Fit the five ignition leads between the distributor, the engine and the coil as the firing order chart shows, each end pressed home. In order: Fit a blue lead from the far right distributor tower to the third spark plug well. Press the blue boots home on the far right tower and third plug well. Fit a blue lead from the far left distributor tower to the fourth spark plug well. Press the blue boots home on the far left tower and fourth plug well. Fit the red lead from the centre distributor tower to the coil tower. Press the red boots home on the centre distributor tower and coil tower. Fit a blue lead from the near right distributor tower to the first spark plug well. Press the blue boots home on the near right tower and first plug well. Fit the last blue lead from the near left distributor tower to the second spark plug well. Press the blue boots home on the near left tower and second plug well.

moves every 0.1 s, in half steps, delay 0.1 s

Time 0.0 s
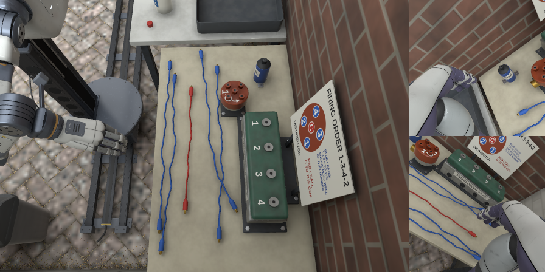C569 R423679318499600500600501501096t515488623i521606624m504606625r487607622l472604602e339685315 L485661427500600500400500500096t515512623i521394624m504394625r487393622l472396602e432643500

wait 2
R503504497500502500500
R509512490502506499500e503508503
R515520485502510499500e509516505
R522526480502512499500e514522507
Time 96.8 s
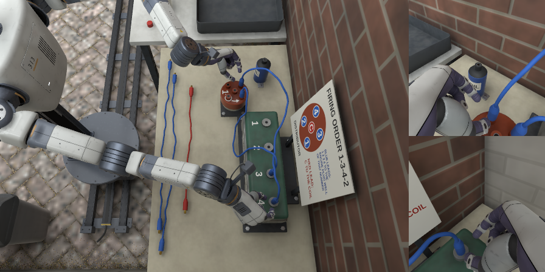C569 R534714279556579526543499410013t514527624i515568626m506543571r490540564l479539556e423711313 L515717398551579466443501418015t515474624i515432625m506457571r490460563l478459556e431667464

R417426467473484518500m500500502r500500502l500500502 L447436529534520518500i499500500m500500502e484438528
R410432472466478523500 L444442517540522523500m500500502r500500502l500500501e486440512
R408448482461474527500t500499500i499501500m500501502 L440456507542522522500t500501500l501502502e488446498
R408464488460474528500 L439472499542524522500e491452489
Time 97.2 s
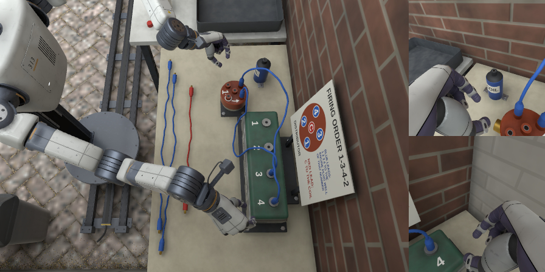C569 R516700272543589515555488417014t515526625i515568626m506542573r490540566l479539559e420713305 L504705404537591480432512427014t515474624i515432625m506457573r490460566l478460558e428655467

R410482496460474530500 L439490493542524524500i500499500l500501501
R414496501462474529500 L442506490542522522500
R418512506460474528500t500499500 L445520488542522522500t500501500
R422528511460474528500 L452532488542524522500
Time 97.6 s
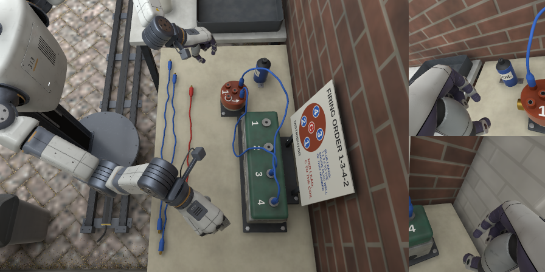C569 R497697271524597495571479433016t515525624i515569626m506543574r490540566l479539559e414719298 L491704404521598504419519444016t515475624i515431625m506457574r491460566l478461559e428649463

R431542516460474528500i500501500 L459544489542524522500
R440554518462474529500 L466552490542522522500
R448566521462474529500 L472558490542522522500e509506449
R456574525461474527500 L478560490542522522500
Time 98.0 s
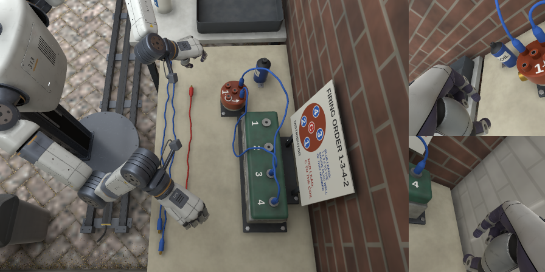C569 R483706274509595470586478454017t515525624i515570626m506543574r490540566l479539559e402728291 L482713403509595530409520465016t515475624i515431625m506457574r491460566l478461559e430650454

R463580526461474527500 L480564489541522520500
R471586529461474527500 L481570491541522520500
R477596533461474527500e439526478 L484576494542524522500
R482604534461476525500 L489582494542524522500
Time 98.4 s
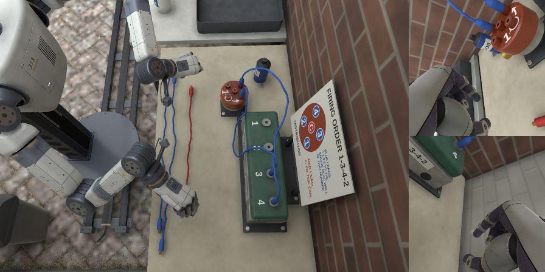C569 R475722278500584446596485476017t515525624i515570626m506543574r490540566l479539559e390735287 L478726402502583556402513485016t515475624i515431625m506457574r491460566l478461559e432655443

R484608535462478524500 L491586493538522519500e511570452
R490602532469480519500 L492586492533518517500e509590470
R494586528478484516500 L494578496522514512500e506586484
R498566522487490510500e488510503 L498564501511506506500e503572497
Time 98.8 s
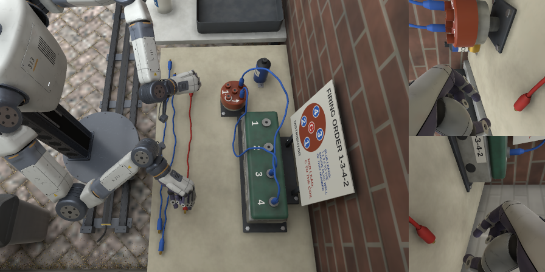C569 R472743284498568427600497494017t515525624i515570626m506543574r490540566l479539559e381739286 L476743401502566575400501501016t515475624i515431625m506457574r491460566l478461559e433671436

R500548515493496505500e490510508 L498546501e502558504
R499530509 L500530500e500542504
R500518504 L500518500e500526504
R501506502
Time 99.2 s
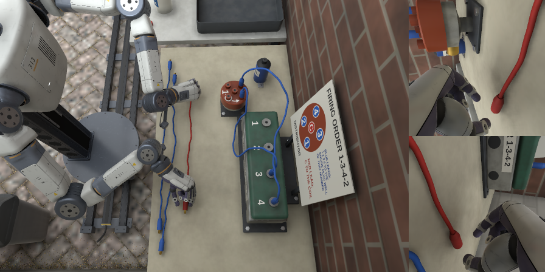C569 R472751287497564423600500497017t515525624i515570626m506543574r490540566l479539559e379741287 L476751401502564577400500502016t515475624i515431625m506457574r491460566l478461559e433680436

hold
hold
hold
R500506500 L500504500
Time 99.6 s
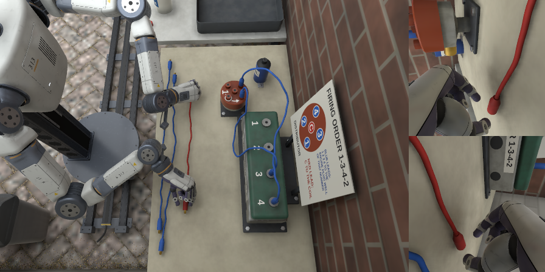C569 R472752287497564424600500497017t515525624i515570626m506543574r490540566l479539559e379741287 L475752401502564577400500502016t515475624i515431625m506457574r491460566l478461559e433681436

R502512499 L502510499e498516505
R502520499 L501516497e497528503
R500522500 L500520500e497530503
R498526501 L500522500e497528503
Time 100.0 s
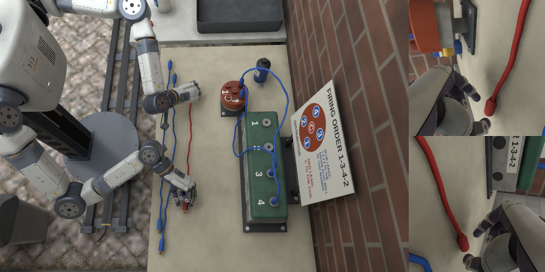C569 R472755287497565424600500497017t515525624i515570626m506543574r490540566l479539559e378741288 L476755401502564577400500502016t515475624i515431625m506457574r491460566l478461559e433685437

R500522500 L500518500e497524503
R500516500 L500512500e497522503
R501510502 L500508500e497518503
L500504500
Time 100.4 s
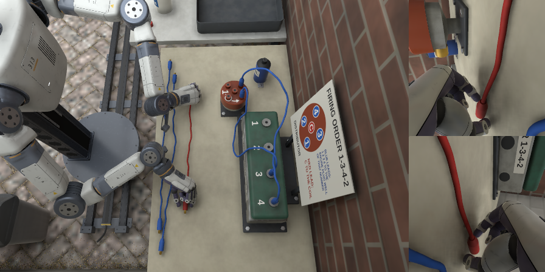C569 R472759287497564424600500497017t514525624i515570626m506543574r490540566l479539559e377742288 L476758401502564577400500502016t515475624i515431625m506457574r491460566l478461559e432690437

R500502500500498500500
Ri500499500
R500502500500500500500t502500500
hold
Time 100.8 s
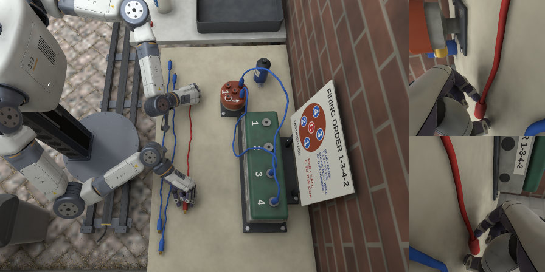C569 R472759287498564423600500497017t514524624i515570626m506543574r490540566l479539559e377742288 L476758401502564577400500502016t515475624i515431625m506457574r491460566l478461559e432690438

hold
Ri501499499 L500504500
Rt503500500 L500508500t501501501e498516501
Le498516501
Rt503499500
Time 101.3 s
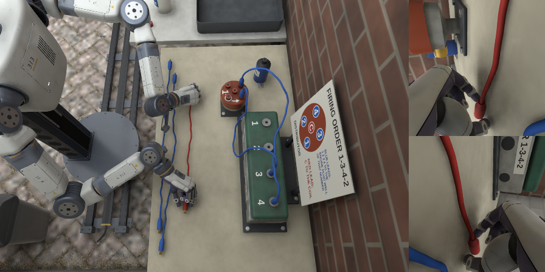C569 R472759287498564423600500497017t514525624i515569625m506543574r490540566l479539559e377742288 L475758401502564577400500502016t514475624i514431625m506457574r491460566l478461559e432692438

Li501500500
Rt502501500 Lt503501500
Rt501507499i500495499m500500499r500500499
R502502499t502513498i501489498m500500497r500500497l500500497 L501504502
R502498499t502516496i502486497l501500497 L501498502t503501500
R502496499t503521493i503481494m500500497r500500497 L500496500t501495500i500504500
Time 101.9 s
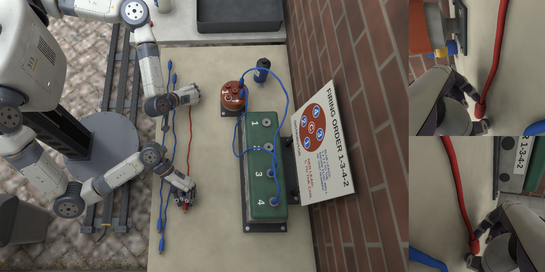C569 R472759287498564423600500497006t515532623i516563624m506543572r490540564l479539558e377742288 L476758401502564577400500502017t514476624i515431625m506457574r491460566l478461559e432691438

Ri502483494m500500497r500500497l501501498 L500496500
R500496500t501510497i501490497m500500497l501500498 Lt500495500i500504500
Rt501506498i501494498m500500497r500500497l500500498 Lt500495500i500505500
Rm500500497l500500498 Lt500496500
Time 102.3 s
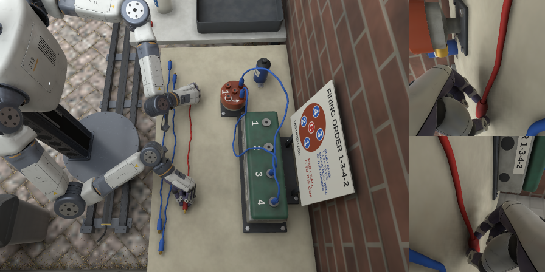C569 R472758287498564423600500497004t515534623i516561624m507543568r490540561l479540555e377742288 L475757401502564577400500502010t515471624i515434625m506457574r491460566l478461559e432691438

Rt501508498i501492498m500500497r500501497l500500498 Lt500496500i500505500
Rm500500497l500501498 Lt500495500i501505500
Lt500499500i500501500
Ri501491498m500501498r500501498l500501499 Lt501489496i502511496m500500499r500500498l501500499
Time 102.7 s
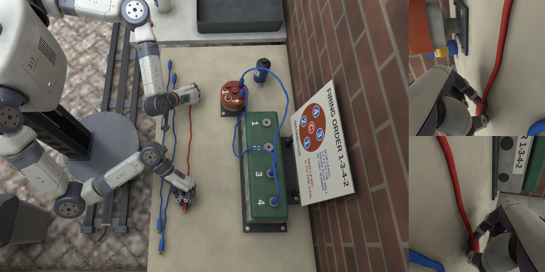C569 R472758287498564423600500497004t515534623i516562624m507543565r490541558l479540552e377742288 L476757401502564577400500502005t515468625i516438626m506457574r491460566l478461559e432691438

Lt502479491i503521491m500500497r500500497l501500497
Lt503472488i505527488
Rt500510498i501490497m500501499r499501499l500501499 Li505525489m500500497r500500497l501500497
R500492500 L500494500m500500497r500500497l501500498
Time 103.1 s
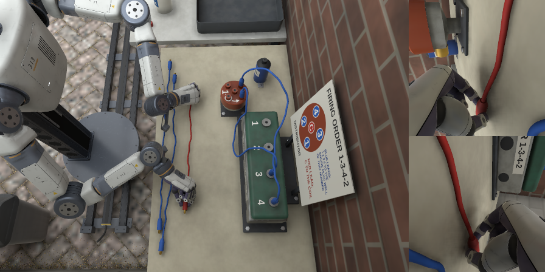C569 R472758287498564423600500497005t515533623i516561625m507544563r490542556l478541552e377742288 L476757401502564577400500502003t515466624i516440625m506456571r491460563l479461557e432691438

R499478503 L501482497m500500497l500500498
R500458506505502496500t501511497r500501500 L501464497495498498500m500500497r499500497l500500498
R501442508513508490500 L501450497484494494500
R502432510522516484500 L502442499475490491500m500500497r500500497l500499498
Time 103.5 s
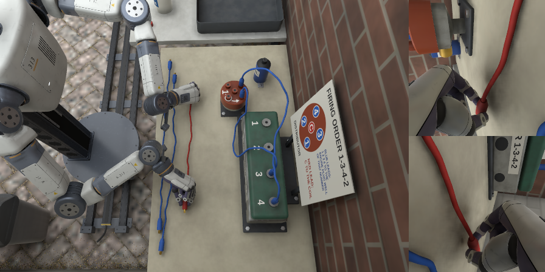C569 R472752288498566425600498496005t515534624i516561625m507545562r490543556l478542551e380741288 L476752400502566575400501502003t515466624i516440625m506456568r490460560l479461554e433688441

R502426514528520480500 L504438500468488490500
R502428516534522477500 L507440501464486487500
R502430516537524474500 L505442502462484486500m500500497r500499499l500499499e500476552
R503436518537526474500 L506444504460484486500
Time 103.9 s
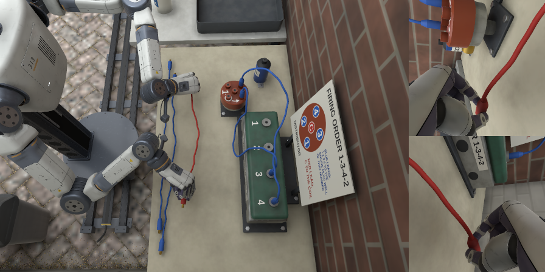C569 R473738291500581441597486481005t515534624i516561625m507545562r490543556l478542551e386742294 L477741400502581558401509492003t515466624i516440625m506456565r491460558l479460552e433683450

R504440520537526474500 L509446505460484486500
R505444522537526474500 L510450509459484485500m500499499r499499499l500499499
R506448524537526474500 L511452511459484485500
R506452526537526474500 L511454511460486486500
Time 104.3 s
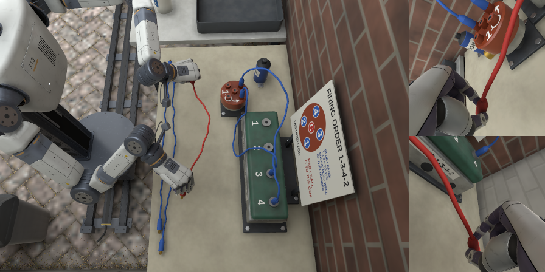C569 R474727296507593463588477458005t515534624i516561625m507545562r490543556l478542551e393742303 L478730400506594533404514477003t515466624i516440625m506456563r490459557l478459551e432682461

R508454529539526473500 L513456510459484485500r500498499
R507458532537524474500 L515460511460484486500e488500544
R508460534537524474500 L516460513460484486500
R508464536537526474500e523496551 L520460516459486485500
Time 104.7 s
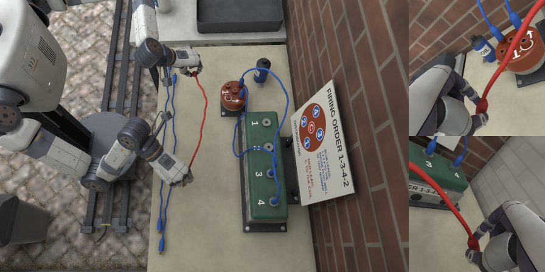C569 R476718303521597487574475437005t515534624i516561625m507545562r490543556l478542551e399741314 L482722401514599505409515462003t515466624i516440625m506455563r490457556l478458551e430682471

R510466539537526474500 L520464518459486485500
R510468546537526474500 L525464518459484485500
R512470549537526474500 L527466519459484485500
R514472555537526474500 L533466521459484485500
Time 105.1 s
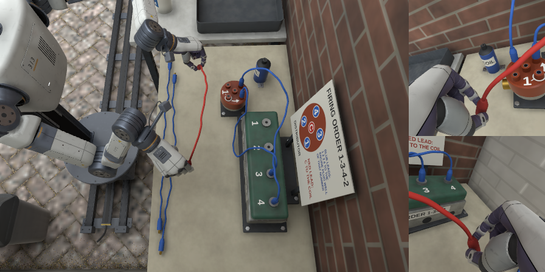C569 R479711313538592507556482419005t515534624i516561625m507545562r490543556l478542551e403740326 L487714403526594479415512449003t515466624i516440625m506455563r490457556l478458551e426685480

R517474562537524474500e507496564 L537468526460486486500e479514539
R523476575535522475500e509492542 L547468530460486486500e479512537
R529476592528520480500e515486515 L558470536462486486500e481514532
R537480606520514485500e527476502 L574474543471488488500e486510519
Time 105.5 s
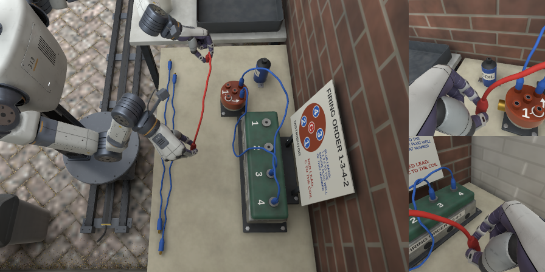C569 R483705327556580520539496408005t515534624i516561625m507545562r490543556l478542551e406739335 L495707408538582457422503438003t515466624i516440625m506455563r490457556l478458551e422688487

R544484621e538466502 L590476549e498496505
R547492623t501513495i502486495e543458504 L599484552e508488492
R550500625t502516494i503484494e545450503 L603492550e512488482
R551512622t502519493i503481493e542448507 L604508548e516492472
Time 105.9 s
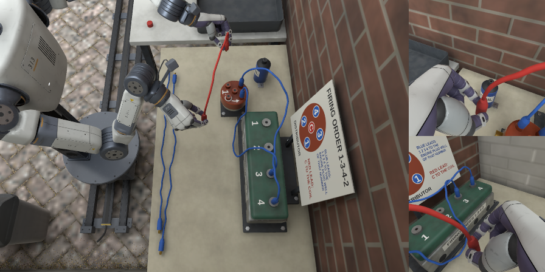C569 R492702351561576522535499406004t514534624i516561625m507545562r490543556l478542551e414730336 L514702418542576451424500435003t515466624i516440625m506455563r490457556l478458551e422687486

R552524621t503521492i504479492e541446509 L604524541e521498461
R552534609t503524491i504476490e539446505 L596538532e521504452
R548542584t503525490i504475489e532452500 L579546517e521508450
R541544561i502476489e523462497 L558548504
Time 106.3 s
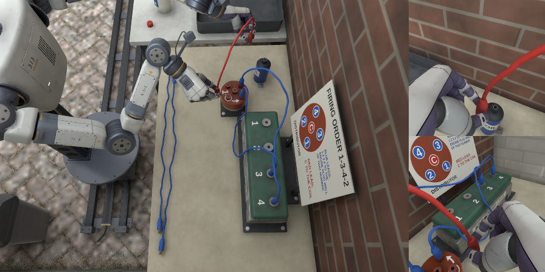C569 R503707374561576521534499406003t514534624i518560625m507545562r490543556l478542551e422719338 L534707426542576451424500435003t515466624i516440625m506455563r490457556l478458551e427687477

R531544539e513478499 L536544494
R522536521 L520536492
R513526510t506525489 L512526493
R507514506t506518493i501483493 L506514493
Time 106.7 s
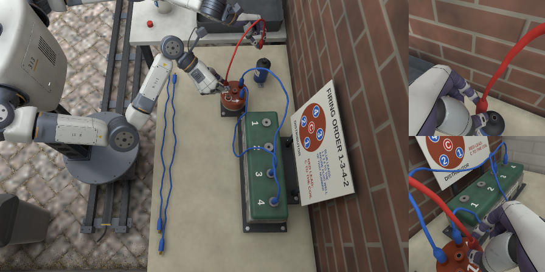C569 R509716381561576522534499406003t513535624i518560625m507545562r490543556l478542551e423717338 L542716425542576451424500435003t515466624i516440625m506455563r490457556l478458551e429689471

R503506503500498500500t505510497i499491497r500501499
hold
hold
Rt501511497
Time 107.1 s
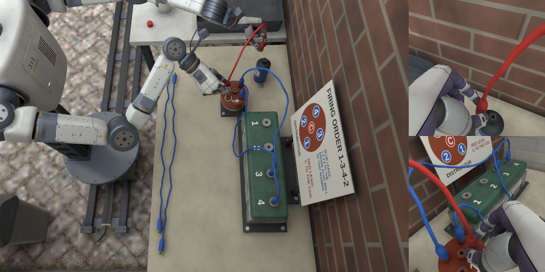C569 R510717382561576522535499406005t516534624i516561625m507545562r490544556l478542551e423717339 L542717425543576451424501435003t515466624i516440625m506455563r490457556l478458551e429690470

hold
hold
hold
hold
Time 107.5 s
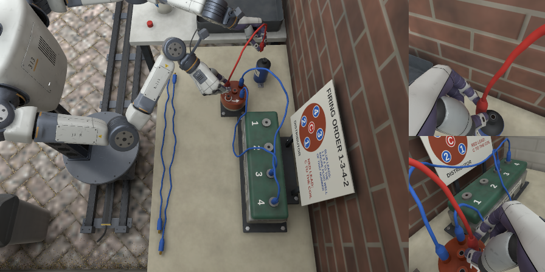C569 R510717382561576523535500406005t516534624i516561625m507545562r490544555l478542551e423717339 L542717425543576451424501435003t515466624i516440625m506455563r490457556l478458551e429690470

hold
R510502504497500499500t500511497 L508504492499500503500
R521506509497500497500e510482502 L515506483
R527508513494500496500e515472500 L518510475500500504500
R528510510494500496500e516468498 L518512475
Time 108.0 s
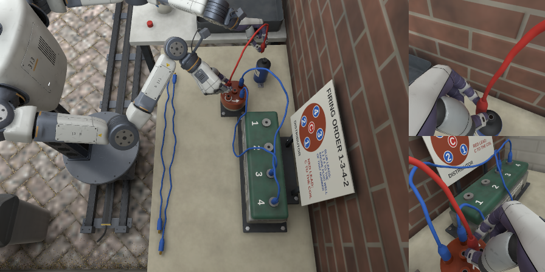C569 R512718383562576521535497406005t516534624i515561625m507545562r490544555l478542551e425714339 L544718423542577451424499435003t515466624i516440625m506455563r490457556l478458551e430689465

R522510510e511476500 L514512481502500504500
R514510507497500497500e506484500 L508512488501500502500
R506510504t499511496i502489496 L504512494
R501510502 L502514499
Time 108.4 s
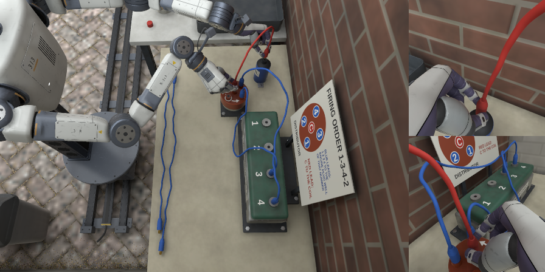C569 R516720385563575519535494407005t516534624i515561625m507545562r490544555l478542551e426710339 L546720419540578451424498435003t515466624i516440625m506455563r490457556l478458551e432688459

R500512500 L500514500
R500512500 L500512500
R500510500 L500510500
R500508500 L499512498
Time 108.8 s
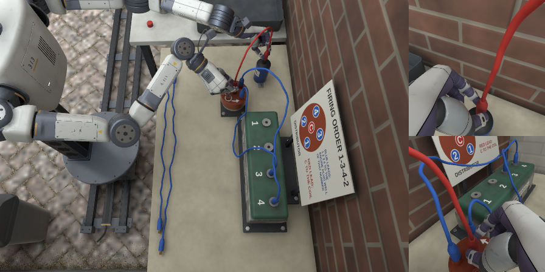C569 R516722385564575519535493407005t514533624i516561624m507545562r490544555l478542551e426711339 L547722419540577451424498435003t515466624i516440625m506455563r490457556l478458551e431689459

R500510500 L499514498
R503510501t501513496i502489496 L499514498
R503510501t501515495i502486495 L502514499
Rt501518494i502483494
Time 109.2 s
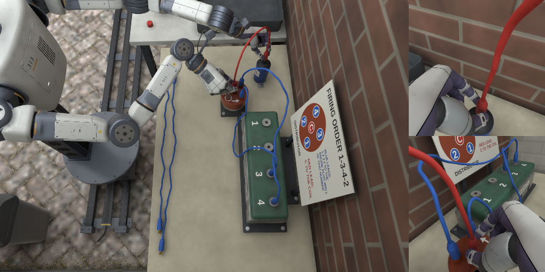C569 R516723385564575519535493407004t515534624i516561624m507545562r490544555l478542551e426712339 L546723419541577451424499435003t515466624i516440625m506455563r490457556l478458551e431690459

Rt501521493i503481493
Rt502523491i504478491
Rt502525489i505476489
hold
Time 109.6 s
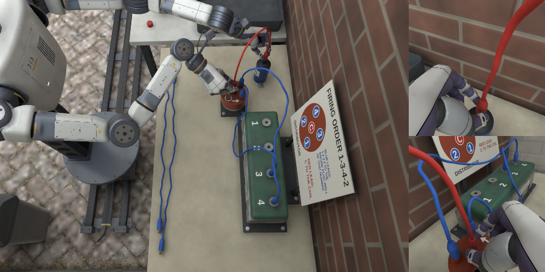C569 R516723385564575519535493407004t515534624i516561624m507545562r490544555l478542551e426712339 L546723419541577451424499435003t516466624i516440625m506455563r490457556l478458551e431690459

hold
hold
R506512500502500510500e504490500 L501518497
R509516501504500516500e508482503 L501522497503500501500
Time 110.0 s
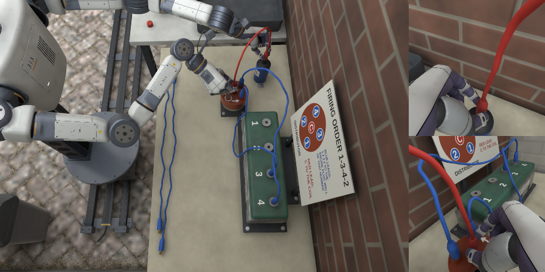C569 R516723385563575519535494407003t515535623i516561624m507545562r490544555l478542551e426711339 L546723419541577451424499435003t516466624i516440625m506455563r490457556l478458551e431690459

R509524501e507486501 L501530497
R507530501e503494497 L504536498503500503500
hold
hold
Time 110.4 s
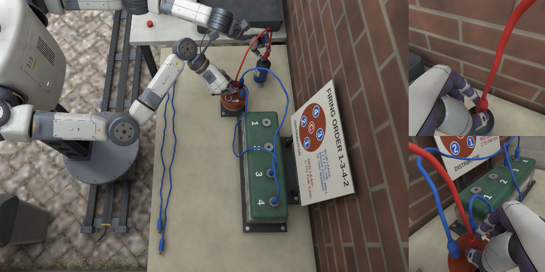C569 R517724385560577520535497406003t516535623i516561624m507545562r490544555l478542551e427708339 L546724419542577452424501435003t517465624i516440625m506455563r490457556l478458551e431691458

R504518500 L504522498
R503510501 L502512499
R502502499 L502504499
R499498498t500518493i503481493 L500498500t501481493i504520492
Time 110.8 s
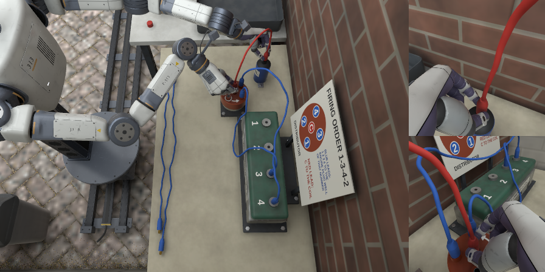C569 R517724385559578520535497407003t515535623i516561624m507545562r490544555l478542551e427708339 L546724419541578453424500435003t516465624i516440625m506455563r490457556l478458551e431690459

R499496498t500506498i501493498 L499496498t500493498i501507498
R500496500501500502500t501499500i500501500 L499496498t500501500i499499500
R500496500t501497500i500503500 Lt500503500i498497500
R500496500 L500496500t501504500i500496500
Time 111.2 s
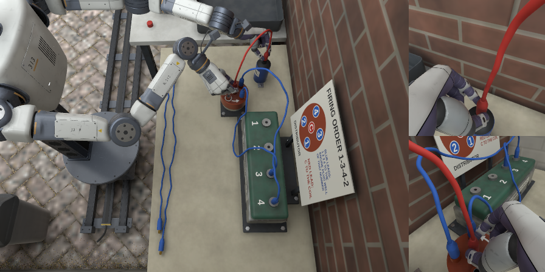C569 R517723385558579520535498406007t515532624i515563624m507545562r490544555l478542551e427708339 L546724419540578453424499435006t516468624i515437625m506455563r490457556l478458551e431690459

R499496498 L500494500
R499496498 L502494499t500503500i500498500m500500501
R499492498503500501500t500497500m500499504r500498504l500499503 L503490501t499503500m500501505r500501502l500501501
R499488498m500499505l500498504 L503484501m500502507r500502506l501502505
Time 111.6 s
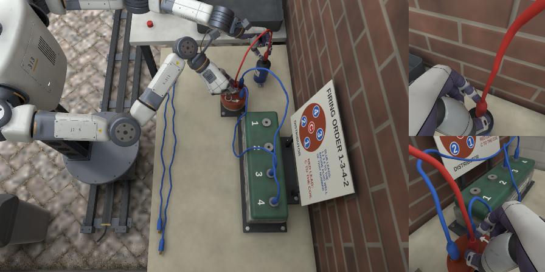C569 R516722385558579521535498406009t516531623i516564624m507545563r490543556l478542551e428708338 L547722419540578452424499435011t516471624i515434625m506456564r490457556l478458551e432689458

R498486496503500501500t499497501i499501501r500497504l500499502 L503480501i500499500m500500505r500501505l500502504
R498486496503500501500t499498501i499502501m500499507r500497504l501498503 L503480501m500500502r500501503l500500504
R499490498r500498504l501498503 L503488501503500501500m500500502r500502503l500501504
Rt500499500i500501500m500500505r500500502 Lm500500502r500502503l501501504
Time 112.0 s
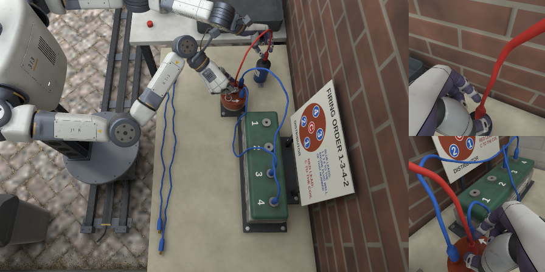C569 R516719384558579522535500406012t515527624i515566625m507543571r490539562l478539556e428707338 L547718419540579453424499435013t516473624i515433625m506457569r490460562l478460556e432687458

Rr500500502 Lm500500502r500501503
Rm499500502r500500502l501500502 L500500500m500500502
Lm500500502r500499501
Rr500500502 Lm500500502r500499501
R498502501r500501501l500501501 Lm500500502r500499501
Rt500504500i500496500m500501501r500501501l500501501 Lt499496500i500505500m500500502
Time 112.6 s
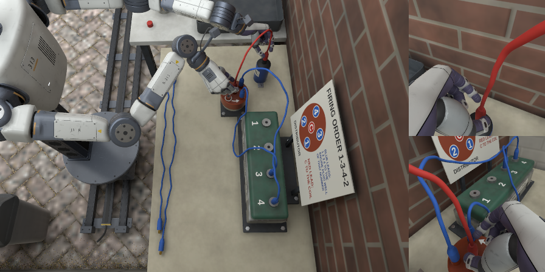C569 R516719384558579522535500406013t515527624i515567625m506543574r490539565l479538558e428707338 L547718419540579453424500435013t516473624i515433625m507457572r490460565l479461559e432687457

hold
Rt500504500i500495500 Li500505500
Rt500504500i500495500 Lt500497500i500505500
Ri501495500 Lt500497500i500505500
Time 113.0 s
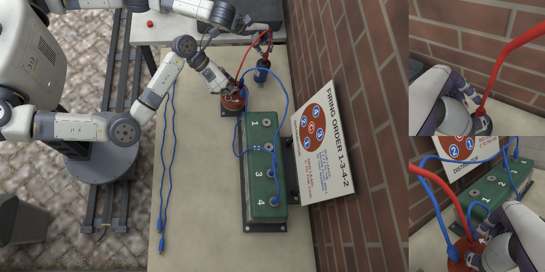C569 R516720384558579522535500406007t515531624i515563625m506544575r490540566l479539559e428707338 L547718419540579453424500435006t515469624i516438626m507457574r490460566l479461559e432687458

Rt500504500i501495500 Lt500497500i501505500
Rt500504500i500499500 Lt500499500i500502500
Rt500504499i500494498 Lt501493498i502509497m500500499r500500499l500500499
Rt501515494i502483493m500500497r500500498l500500498 L502500499t502484495i503517493m500500497r500500497l500500498
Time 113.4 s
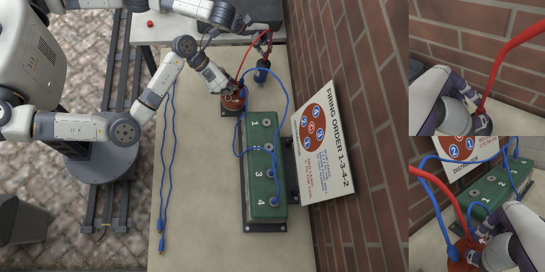C569 R516719384558579522535500406003t515534625i516560626m506544575r490540566l479539559e428707338 L547718419540579453424500435004t515468624i516441626m507457574r490460566l479461559e432687458

Rt503525489i505473487r500500497 Lt502478492i504522490l501500497
Rt504529487i506471486m500500497l501500497 L500502500t502478491m500500497r500500497
R503504501t503525489i505475488m500500497r500500497 L500504500t502477491i503522490m500500497r500500497l501499497
R505508502t502517494i503483493m500500497r500500497l501501498 L501510502t503477491i504523490m500500497
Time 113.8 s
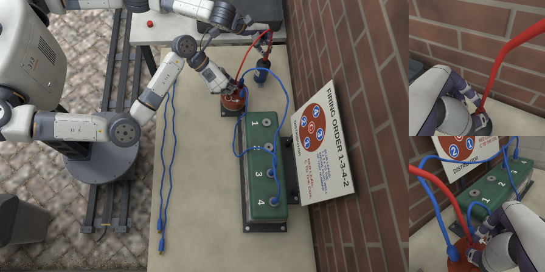C569 R516719384558579522535500406000t515535624i516557625m506544572r490540563l479539557e428707338 L547718419540579453424500435001t515466624i516443625m507457571r490460562l479461556e432687457

R505516502t501513495i502487495m500500497l500500498 L503516501m500500497r500500497l500500498
R505520502t502517494i503484494m500500497r500500497l500500498 L503522503t502475489i502526487m500500497r500500497l500500498
R505524502t501520492i503481492m500500497l500500498 L503528503t503472487i504529485m500500497l500500498
R505526502t502523491i504478490m500500497r500501497l500501498 L505532502m500500497r500499498l500499498
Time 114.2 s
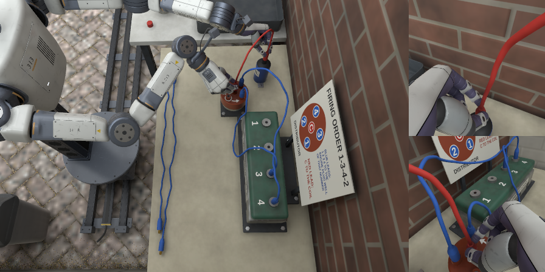C569 R516720385559578522535500406001t516535624i516557625m506544568r490540560l479539554e428707338 L547718419541578453424501435000t516465624i517443625m507457567r491460559l479461553e432688457

Rt502526489i505475488m500500497l500501498 Lm500500497
Rt502529487i505473486m500500497r500501498 Lt503472488m500499498r499499499l500499499
Rm500500497l500501499
Rm500501498r499501499l500501499 Lm500499499r499499499l500499499
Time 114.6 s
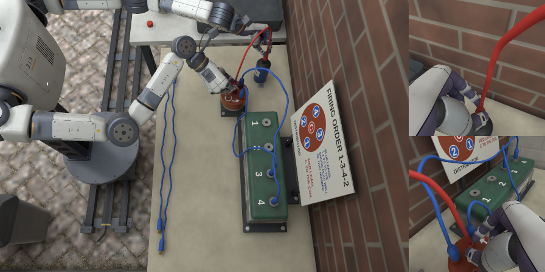C569 R516720385559578522535500406001t516535624i517556625m506544564r490541557l479541552e428707338 L547719419541578453424501435000t516465623i516443625m507456564r490459557l479459552e432688457

hold
hold
R508528499r500501499 L504534498r500498499
R507530497 L503538497
R508538499 L506548498500500504500
